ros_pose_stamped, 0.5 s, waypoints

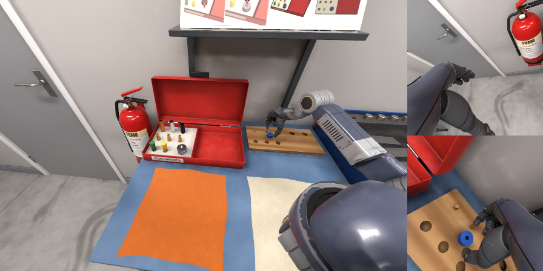R 465 -535 907, -1 0 -100, 98 -18 -1, 29, tips 15 16 124, 15 77 126, 6 43 74, -10 40 66, -22 39 59. L 494 320 1178, 0 0 -100, -100 0 0, 96, tips 15 12 123, 21 -106 124, 4 -106 125, -13 -107 122, -28 -104 102. Base. Head -24 42. Camera 109 -35 1353, 68 -30 -67, -41 -91 0
right_pose: {position: {x: 0.4649, y: -0.5348, z: 0.9067}, orientation: {x: -0.767, y: -0.641, z: 0.003, w: 0.001}}
right_gripper: {position: 0.0291}
right_thumb: {thumb_x: 0.0147, thumb_y: 0.0162, thumb_z: 0.1242}
right_index: {index_x: 0.0152, index_y: 0.0773, index_z: 0.1255}
right_middle: {middle_x: 0.0060, middle_y: 0.0432, middle_z: 0.0740}
right_ring: {ring_x: -0.0103, ring_y: 0.0403, ring_z: 0.0659}
right_little: {little_x: -0.0217, little_y: 0.0386, little_z: 0.0591}
left_pose: {position: {x: 0.4945, y: 0.3195, z: 1.1776}, orientation: {x: 0.707, y: -0.707, z: -0.001, w: 0.001}}
left_gripper: {position: 0.0960}
left_thumb: {thumb_x: 0.0151, thumb_y: 0.0120, thumb_z: 0.1231}
left_index: {index_x: 0.0211, index_y: -0.1057, index_z: 0.1242}
left_middle: {middle_x: 0.0040, middle_y: -0.1062, middle_z: 0.1253}
left_ring: {ring_x: -0.0125, ring_y: -0.1069, ring_z: 0.1215}
left_little: {little_x: -0.0281, little_y: -0.1044, little_z: 0.1022}
base: {forward: 0.0000, left: 0.0000, turn_left: 0.000}
head: {pan: -0.418, tilt: 0.734}

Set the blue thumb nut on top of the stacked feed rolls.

right_pose: {position: {x: 0.4640, y: -0.5348, z: 0.9045}, orientation: {x: -0.696, y: -0.718, z: 0.002, w: -0.002}}
right_gripper: {position: 0.0254}
right_thumb: {thumb_x: 0.0150, thumb_y: 0.0180, thumb_z: 0.1241}
right_index: {index_x: 0.0155, index_y: 0.0752, index_z: 0.1254}
right_middle: {middle_x: 0.0060, middle_y: 0.0439, middle_z: 0.0740}
right_ring: {ring_x: -0.0097, ring_y: 0.0405, ring_z: 0.0655}
right_little: {little_x: -0.0213, little_y: 0.0385, little_z: 0.0586}
left_pose: {position: {x: 0.4944, y: 0.3197, z: 1.1775}, orientation: {x: 0.707, y: -0.707, z: -0.001, w: 0.002}}
base: {forward: 0.0001, left: 0.0002, turn_left: 0.000}
